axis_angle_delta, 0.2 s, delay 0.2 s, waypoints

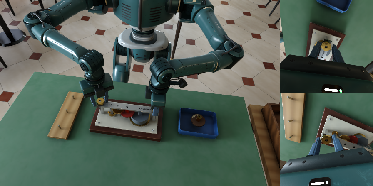R 494 -112 969, 0 -1 -100, -54 84 -1, 39. L 496 111 970, 0 0 -100, 100 8 0, 39. Base. Camera 924 87 1586, -62 -6 -78, -13 99 3

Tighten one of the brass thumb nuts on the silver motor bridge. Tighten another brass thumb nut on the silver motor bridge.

right position: 0.0 0.0 0.0; rotation: 0.85 0.11 -0.52 0.5; gripper: 0.0
left position: 0.0 0.0 0.0; rotation: -0.36 0.07 -0.93 0.6; gripper: 0.0
base: 0.0 0.0 0.0
